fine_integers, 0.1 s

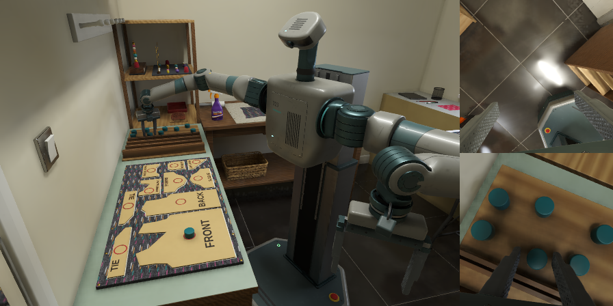R 383 -918 28, -3 -31 -95, -100 8 0, 54. L 334 511 174, 0 0 -100, 57 -82 0, 128. Base. Camera 811 724 679, -47 -77 -44, -85 53 -1
38334,-91848,2780,19557,-21277,3120,5364,33361,51082,17351,29974,9404,30,12800,0,0,0

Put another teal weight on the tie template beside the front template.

38323,-91880,2745,19559,-21278,3122,1364,33368,51074,17351,29964,9401,33,12800,4,-1,4
